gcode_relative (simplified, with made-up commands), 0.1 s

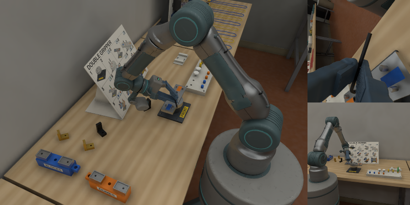R 396 -60 984, -64 -59 -49, 36 33 -87, 4. Base. Camera 10 661 1695, 42 -61 -67, -81 -59 3

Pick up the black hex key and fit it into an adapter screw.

G91 G1 X0.6 Y-0.8 Z-1.6 A0.0 B0.0 C0.0 S0.0
